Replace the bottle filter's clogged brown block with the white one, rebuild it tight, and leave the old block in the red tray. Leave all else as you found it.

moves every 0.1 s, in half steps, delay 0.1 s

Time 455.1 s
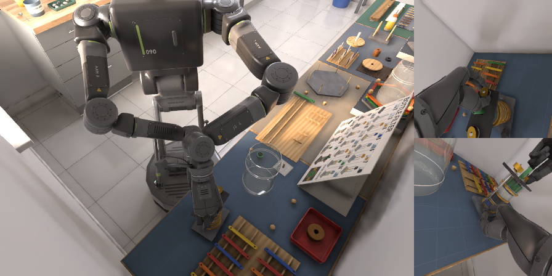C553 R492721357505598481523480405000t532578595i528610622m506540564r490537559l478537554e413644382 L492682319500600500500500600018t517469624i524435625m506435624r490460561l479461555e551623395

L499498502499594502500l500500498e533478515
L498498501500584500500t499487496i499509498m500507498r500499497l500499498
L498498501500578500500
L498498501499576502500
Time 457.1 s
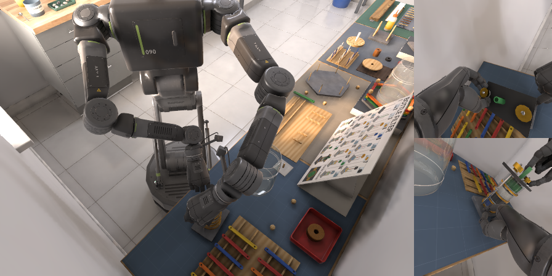C553 R492721357505598481523480405000t532578595i529610621m506540564r490537559l478537554e413644382 L492682319501600500590500544024t515473624i524434625m506433625r490458556l478458551e549627395

L498498501499420502500e541470517
L497498503500422500500t500501500i500499500m500499500r500501502l500501501e525474509
L496498501500422500500
L498498501500420500500t500501500i500499500r500501504l500501503
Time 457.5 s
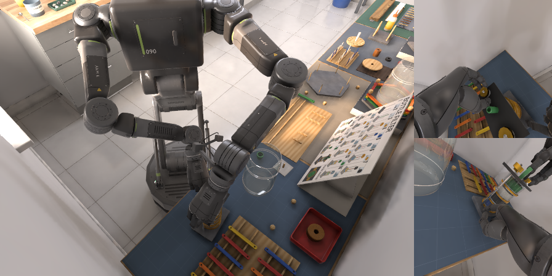C553 R492721357505598481523480405000t532578595i529610621m506540564r490537559l478537554e413644382 L492682319500600500554500584027t515474624i524433625m506432625r490459558l478459552e555622398

L498498499500416500500r500501504
Ri499492503 L498496499500410500500r500501504
L498498499500402500500l501500502
L498498499498398499500m500499500r500500502
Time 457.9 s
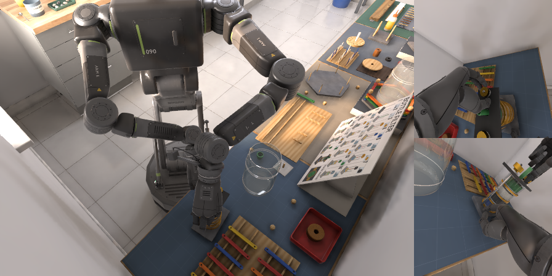C553 R492721357505598481523480405000t532578595i529610621m506540564r490537559l478537554e413644382 L492682319500600500497500600028t515475624i524432625m506432625r490460562l478460554e551623395

L498498499498394499500i500499500r500500502e425508465
L498498499500396500500t500501500r500500502l500500502
L498496499500394500500r500500502
L497498503502402501500r500500502
